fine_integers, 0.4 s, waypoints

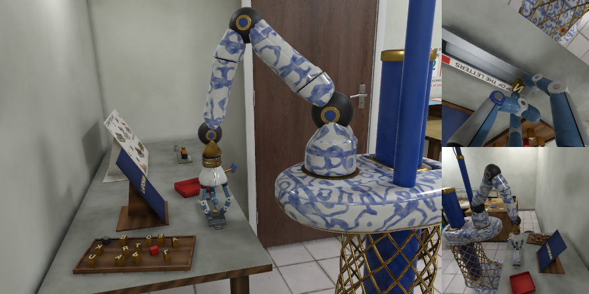R 380 -142 40, 0 1 -100, 0 100 1, 35, tips 0 28 103, 22 12 147, -20 11 148. Base. Camera 536 836 523, -18 -95 -27, -98 20 -5
38004,-14211,3970,65,31367,172,3486,0,2844,10265,2202,1169,14651,-2006,1107,14808,0,0,0

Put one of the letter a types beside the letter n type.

41435,-10876,9558,5312,31004,119,3561,0,2864,10189,2102,1269,14751,-2078,1125,14783,-1,1,0
